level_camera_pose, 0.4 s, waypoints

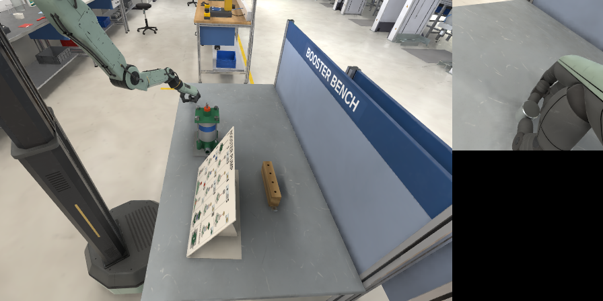R -196 779 1292, -1 98 18, 97 -3 23, 10, tips 23 35 129, 24 76 130, 8 53 83, -13 49 74. Base. Camera 808, 3 68 73, 100 -4 0
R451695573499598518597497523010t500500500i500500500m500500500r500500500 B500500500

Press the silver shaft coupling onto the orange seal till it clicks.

R455682560499598517597497523000t502518493i503483492m500500495r500501496
